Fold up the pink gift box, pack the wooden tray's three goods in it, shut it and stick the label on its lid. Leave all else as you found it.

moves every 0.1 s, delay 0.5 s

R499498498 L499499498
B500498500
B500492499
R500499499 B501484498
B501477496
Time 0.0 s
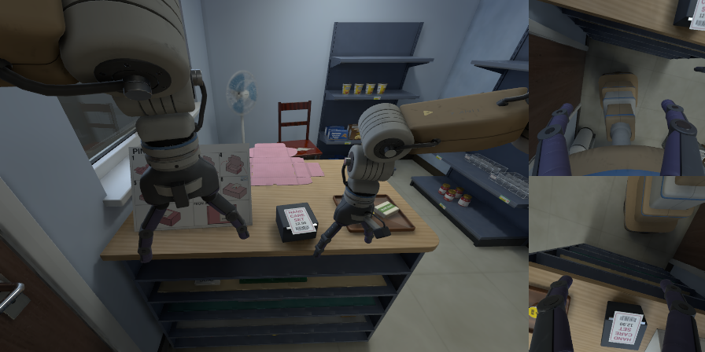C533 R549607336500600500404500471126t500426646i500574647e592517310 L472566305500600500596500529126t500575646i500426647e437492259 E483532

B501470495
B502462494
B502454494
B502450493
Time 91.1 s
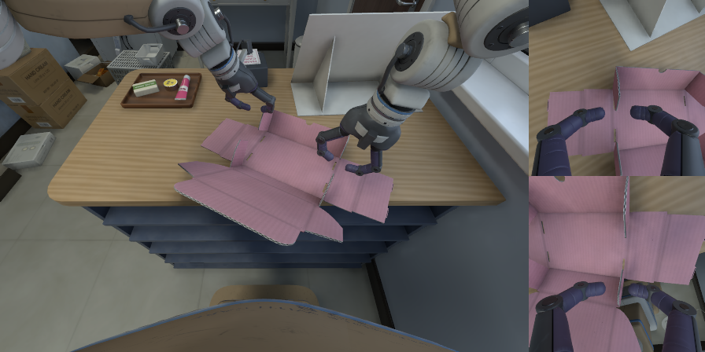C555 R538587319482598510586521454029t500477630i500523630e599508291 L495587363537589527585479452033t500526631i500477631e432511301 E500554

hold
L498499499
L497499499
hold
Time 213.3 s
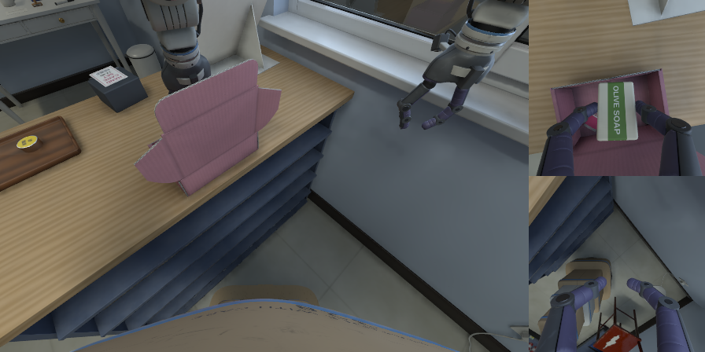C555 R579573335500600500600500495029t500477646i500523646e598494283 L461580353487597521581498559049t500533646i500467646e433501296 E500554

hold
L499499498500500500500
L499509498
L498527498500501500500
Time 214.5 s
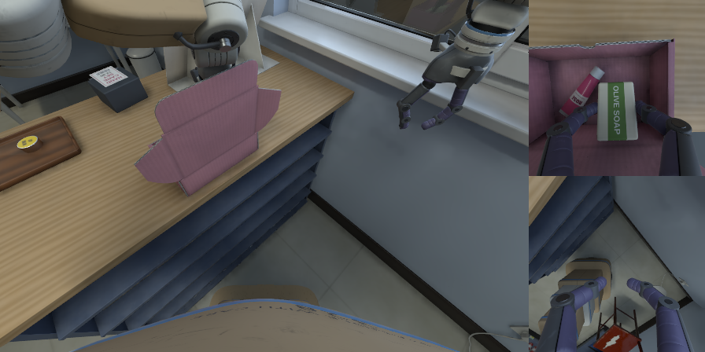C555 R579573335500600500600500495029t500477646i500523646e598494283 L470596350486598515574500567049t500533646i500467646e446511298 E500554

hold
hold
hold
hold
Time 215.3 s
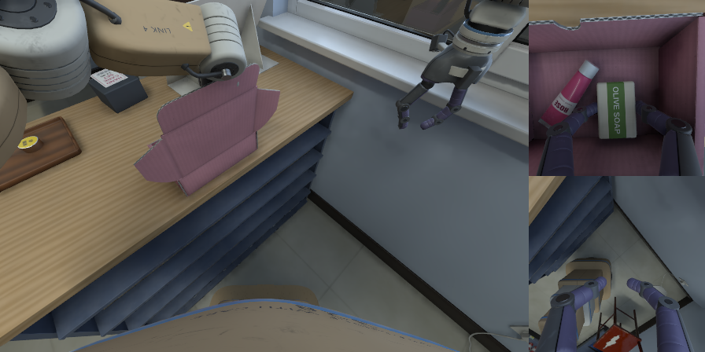C555 R579574336500600500600500495029t500477646i500523646e596495284 L470606351486598516574500567049t500533646i500467646e445518301 E500554

L498500498t500506500i500495500
hold
hold
L498501498i500499500
L498492498
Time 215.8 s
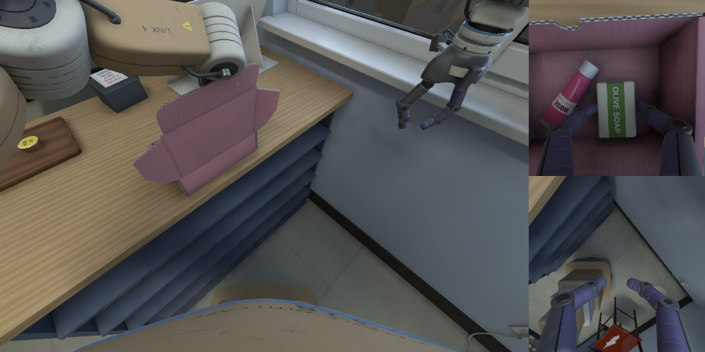C555 R579574336500600500600500495029t500477646i500523646e597495284 L470606351486598516574500567053t500534646i500465647e445518301 E500554

L498475498
L498458498
L497450497
L489451496
L475460496
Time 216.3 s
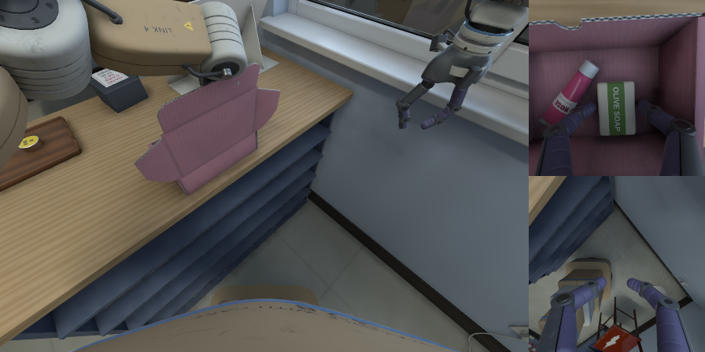C555 R579573336500600500600500495029t500477646i500523646e597495285 L470606351486598516574500567062t500539646i500461647e446518301 E500554

L461473497500500501500
L452486496501500501500
L448495495501500501500
L448497495501500501500
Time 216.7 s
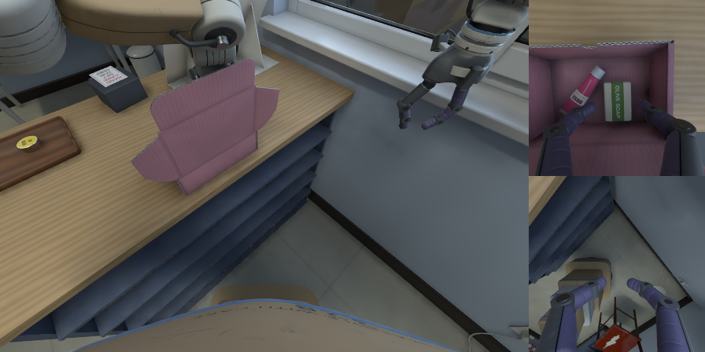C555 R579573335500600500600500495029t500477646i500523646e598494283 L469591350486598516574500567062t500540646i500461647e445509298 E500554

L448498495
L447498495501500502500e464496491
L447498495e466497489
L448498495501500501500e467499489
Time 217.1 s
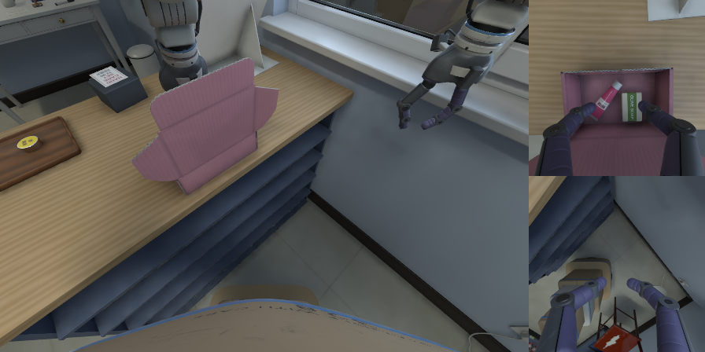C555 R579573335500600500600500495029t500477646i500523646e597494284 L455579350485597517574500567062t500540646i500461647e432500296 E500554

L448498495501500501500
L448498496
L448498496501501502500
L449498497
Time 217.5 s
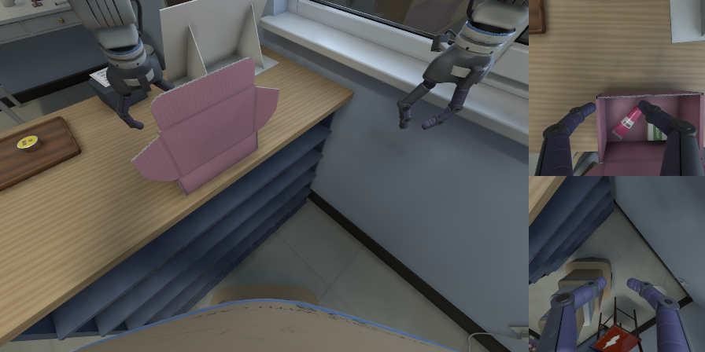C555 R579573335500600500600500495029t500477646i500523646e598494283 L433579348484597518574500567062t500540646i500461647e414497292 E500554

L449498498502500502500
L449499500502500502500
L448500500502501502500e481511492
L448499501502501502500e481516494
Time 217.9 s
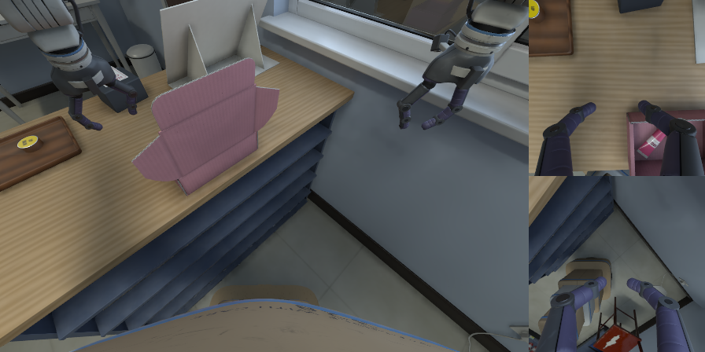C555 R579573335500600500600500495029t500477646i500523646e598495284 L411578347483597520575500567062t500540646i500461647e398497286 E500554

L449500501502500503500e484517496
L449500502502500503500e488516498
L449499501502500503500e492514501
L450499501502501502500e495514503
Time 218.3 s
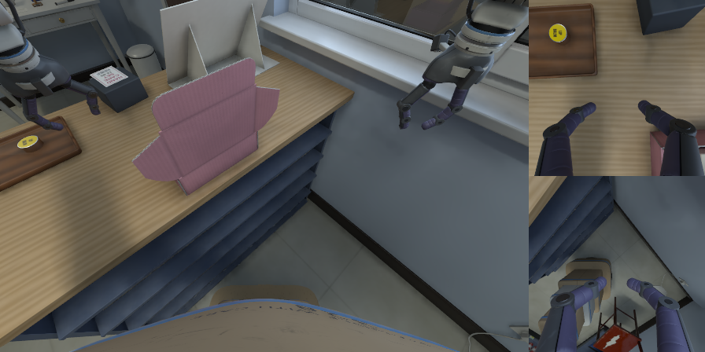C555 R579573335500600500600500495029t500477646i500523646e598495284 L389578347482596522575500566062t500540646i500461647e388499281 E500554

L451500502503501502500e498515508
L451501502503500503500e502518512
L461512501e502522512
L478531500e497525507
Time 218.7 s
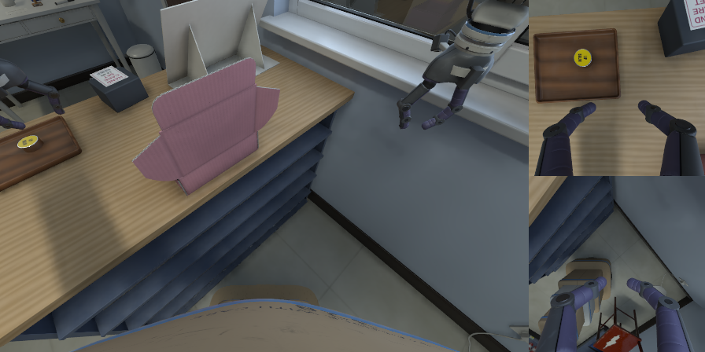C555 R579573335501600500600500495029t500477646i500523646e598495284 L366579348479595524576500565062t500540646i500461647e380505278 E500554

L491532500501500501500e495522503
L498516499e497513501
hold
L503498499
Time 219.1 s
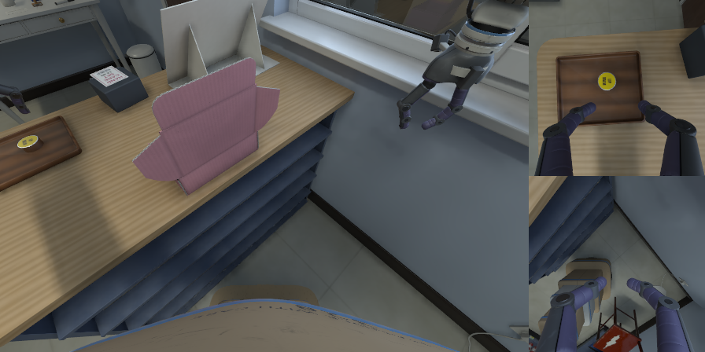C555 R579573335501600500600499495029t500477646i500523646e598495284 L344579350477594527576500565062t500540646i500461647e378512280 E500554

hold
hold
L498514503
L495529508501501501500
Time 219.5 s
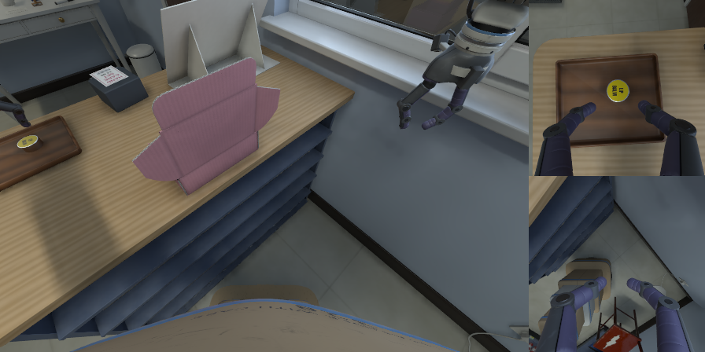C555 R580573335501600500600499495029t500477646i500523646e599494283 L337590350476593528576500565062t500540646i500461647e377520281 E500554

L495530509
L496523507
L497518505
L497515503500500500500
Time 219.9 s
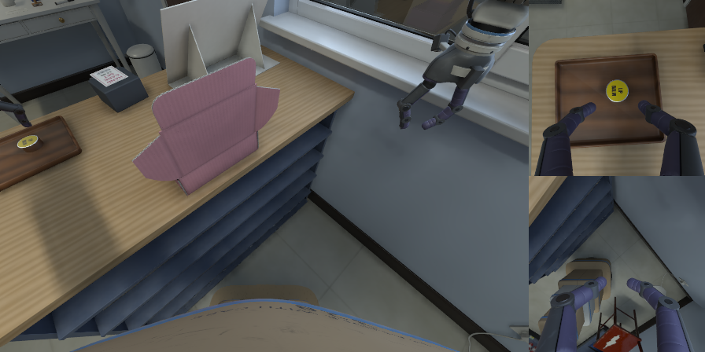C555 R579573335501600500600499495029t500477646i500523646e598494284 L337590350476593528576500565062t500540646i500461647e376520281 E500554

L499508501
hold
hold
hold
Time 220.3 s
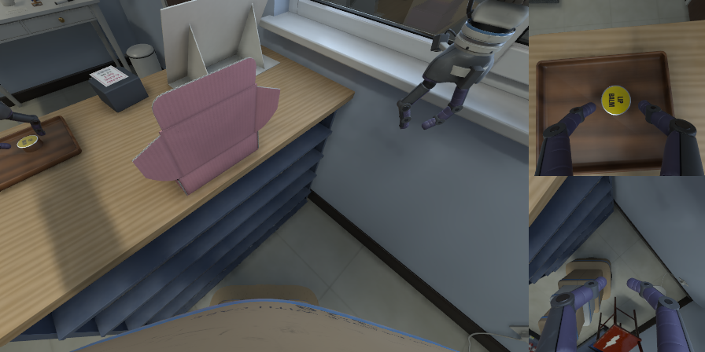C555 R579573335501600500600499495029t500477646i500523646e598494283 L335603354476593529577500564062t500540646i500461647e381529287 E500554

hold
hold
L504498497
hold
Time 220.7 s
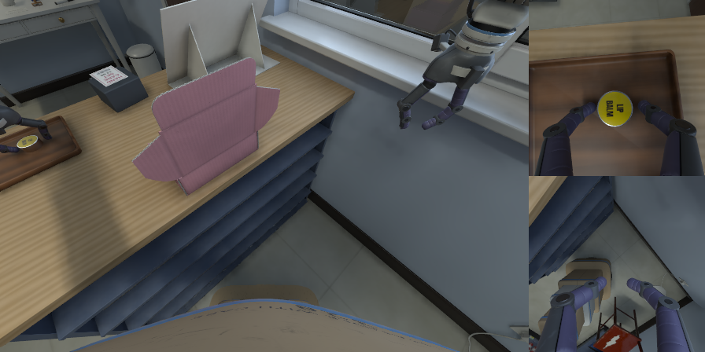C555 R579573335501600500600499495029t500477646i500523646e598494283 L333607356476593528577500564062t500540646i500461647e385535291 E500554

hold
hold
L502498497t500495500i500505500
hold
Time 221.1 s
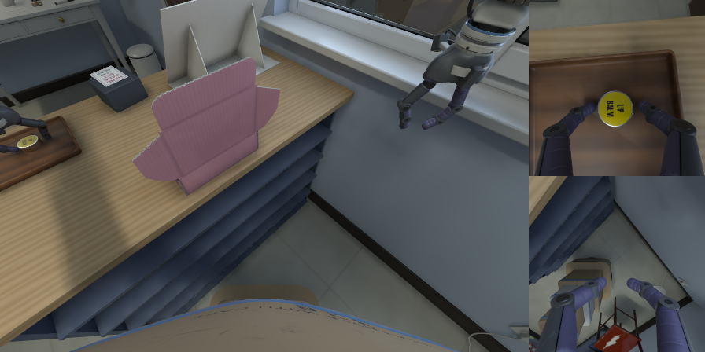C555 R579573335501600500600499495029t500477646i500523646e598494283 L333607356476593529577500564062t500540646i500461647e385535291 E500554

Lt500495500i500505500
Lt500495500i500505500
Lt500495500i500505500
Lt500495500i500505500
Lt500495500i500505500
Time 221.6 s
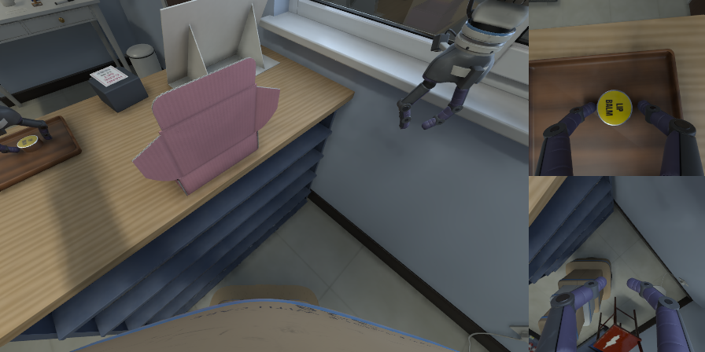C555 R579573335501600500600499495029t500477646i500523646e598494284 L334607356476593529577500564059t500538646i500462647e385535291 E500554

Lt500498499i500504499
Lt500495499i500510498
Lt500491497i500515496
L502490497t500491498i500514497
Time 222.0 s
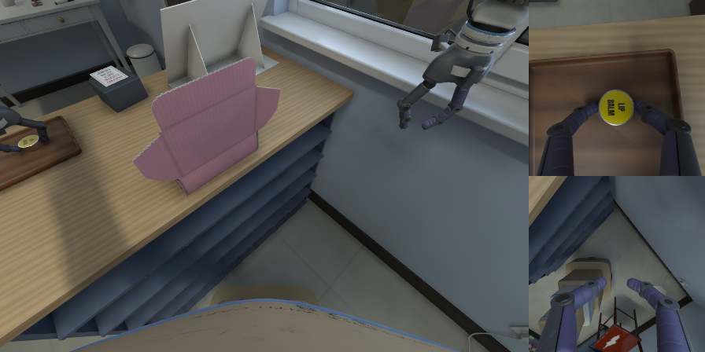C555 R579573335501600500600499495029t500477646i500523646e598494284 L334607356476593529577500564048t500531646i500467647e385534291 E500554

L502476497t500490498i500514497
L502461497
L503452497
L509450496
L519453495
L530466493498499499500
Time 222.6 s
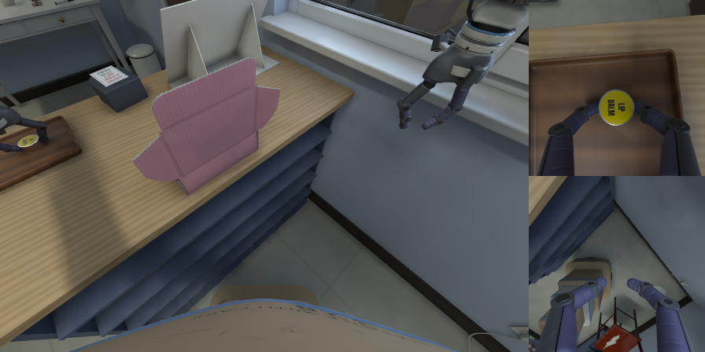C555 R579573335501600500600499495029t500477646i500523646e598494283 L334606356476593529577500564045t500530646i500469646e385534291 E500554

L542480492497499498500
L550491492497500498500
L552494492498500498500e490487486
L552497492498500498500e498489493
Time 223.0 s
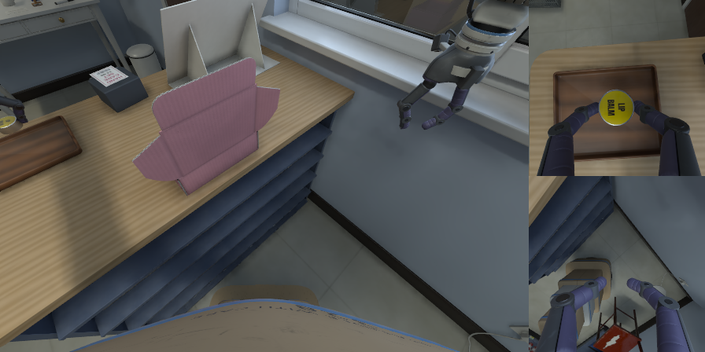C555 R580573335501600500600499495029t500477646i500523646e598494283 L335588356476593529577500564045t500530646i500469646e387524291 E500554

L553498493498499498500e506488500
L553499494497499497500e513487504
L553498494497500497500e515488507
L551498494498500497500e517489509
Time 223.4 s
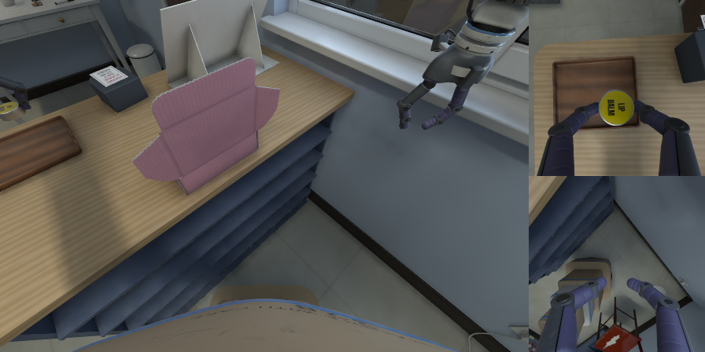C555 R579573335501600500600499495029t500477646i500523646e598494284 L350578354477594526577501564045t500530646i500469646e383513285 E500554

L551499494498499497500e519490510
L551500495498499498500e524489511
L552500496498500498500e526491513
L552500497498500498500e529492513
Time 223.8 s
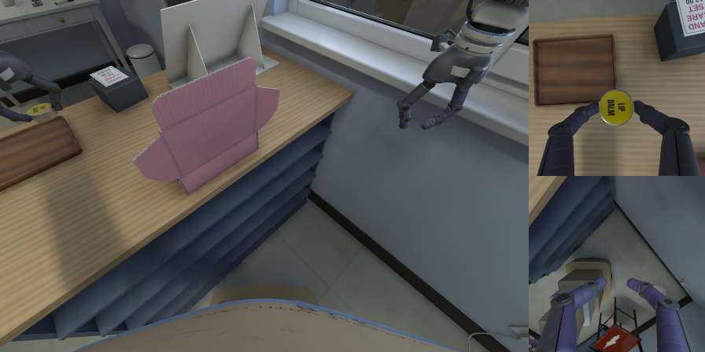C555 R579573335501600500600499495029t500477646i500523646e598495284 L372578352479595523576501565045t500530646i500469646e383507282 E500554

L551501499e532493514
L550501500499500499500e533496514
L550501500
L551502500499500498500
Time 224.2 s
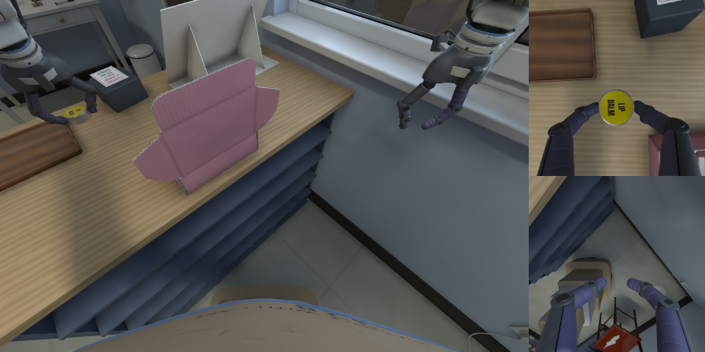C555 R579573335501600500600499495029t500477646i500523646e598495284 L394578350482596521575500566045t500530646i500469646e390502285 E500554

L551502500e539499511
L551502500e543499509
L551501500499500499500e544503508
L550502500
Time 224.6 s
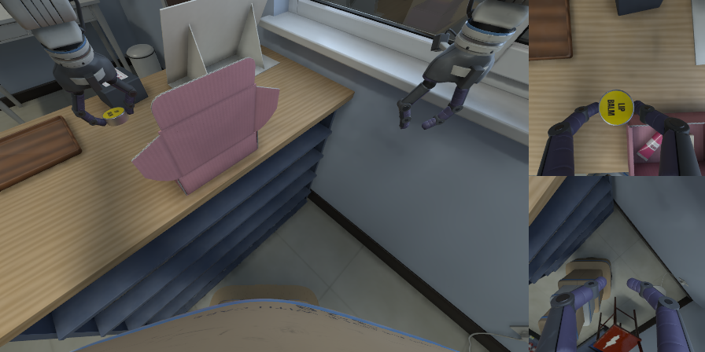C555 R579573335501600500600499495029t500477646i500523646e598494284 L416578349483597519575501566045t500530646i500469646e403499290 E500554

L549502500
L549502500500500499500
L549501500499500498500
L537500499
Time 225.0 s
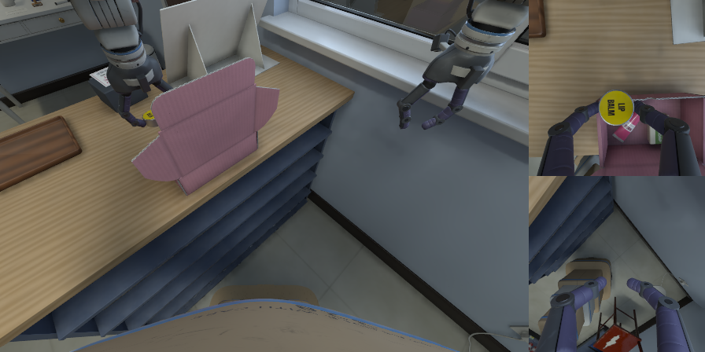C555 R579573335501600500600499495029t500477646i500523646e598494283 L438580350484597518575501566045t500530646i500469646e418498294 E500554

L518500498
hold
hold
hold
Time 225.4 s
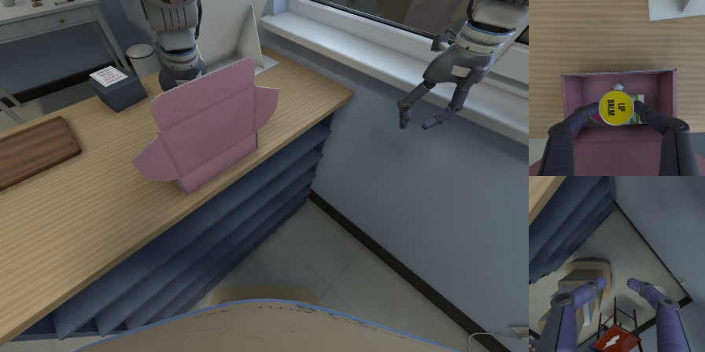C555 R579573335500600500600500495029t500477646i500523646e598494283 L459581350485598516575501566045t500530646i500469646e438501296 E500554

hold
hold
L497499499
L495500499
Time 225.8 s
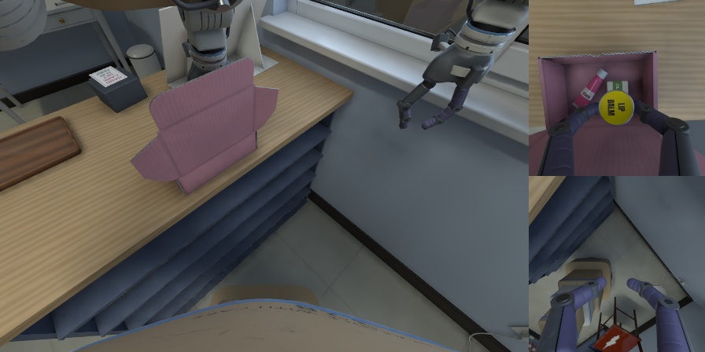C555 R579573335500600500600500495029t500477646i500523646e597494283 L469581350486598515575501566045t500530646i500469646e447504295 E500554

hold
hold
hold
L500518499501499500500
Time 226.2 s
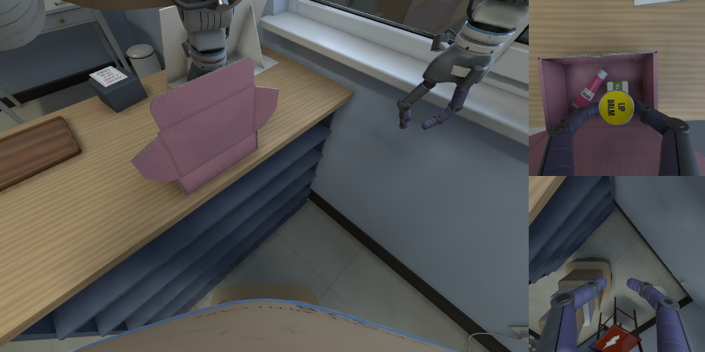C555 R579573335500600500600500495029t500477646i500523646e597494283 L469581350486598515575500566045t500530646i500469646e447504295 E500554

L501536499
L501541499
L500534499
L499524498
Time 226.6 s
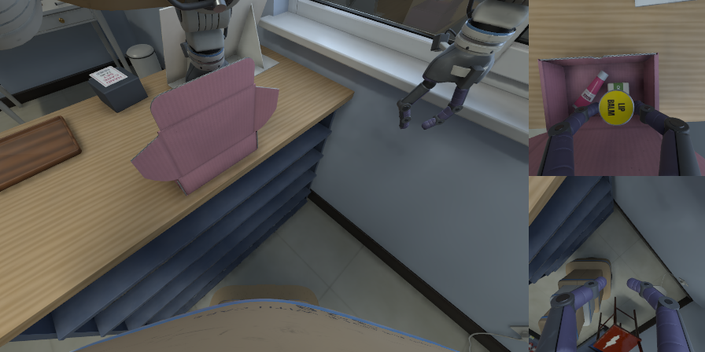C555 R579573335500600500600500495029t500477646i500523646e598494283 L469582351486598515575500566045t500530646i500469646e446504295 E500554

L499515498
L499506498
hold
hold
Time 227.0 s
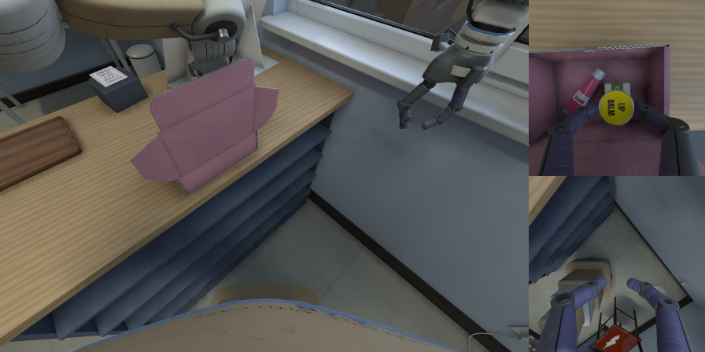C555 R579573335500600500600500495029t500477646i500523646e597494283 L469594351486598516575500567045t500530646i500469646e446511298 E500554

Lt500495499i500507499
L499496498t500499500i500501500
L499480498t500502500i500498500
L498464498t500504500i500496500
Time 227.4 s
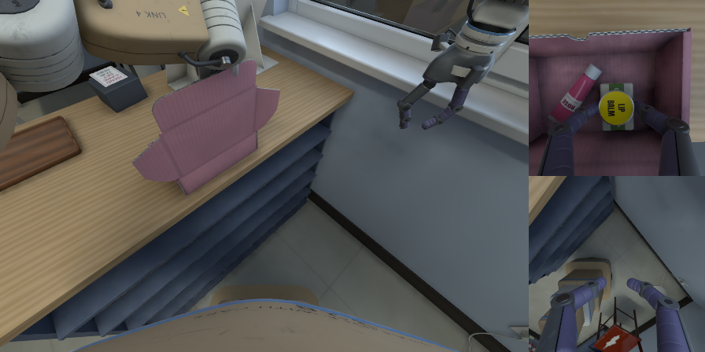C555 R579573335500600500600500495029t500477646i500523646e598494283 L469602351486598516575500567045t500530646i500469646e445515300 E500554

L495452497499500499500t500509500i500493500
L490450496498500498500i500493500
L478454495497500497500t500505500i500496500e489474491
L466461494495500496500e479474490
